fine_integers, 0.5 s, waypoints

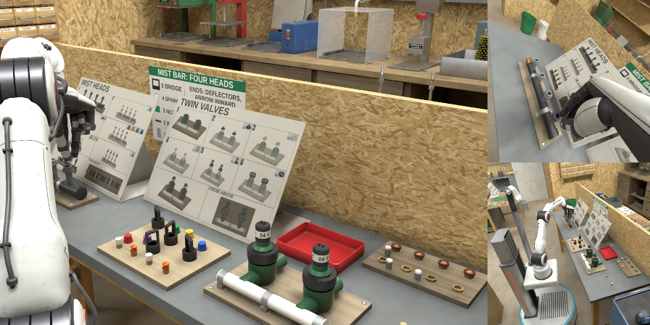R 376 703 144, 3 0 -100, 65 76 1, 1, tips 22 55 177, 34 76 178, 9 78 178, -14 60 81, -31 59 74. Base. Camera -71 -568 581, 59 72 -35, 77 -63 0
37632,70275,14380,10781,29219,92,79,2174,5470,17700,3430,7595,17842,900,7764,17820,-1410,6015,8121,-3078,5883,7372,0,0,0

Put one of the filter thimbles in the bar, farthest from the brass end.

37498,72265,13853,10780,29242,308,0,2249,6213,17471,3272,7302,17719,873,7318,17610,-1427,6049,8104,-3028,5880,7364,-1,-2,1
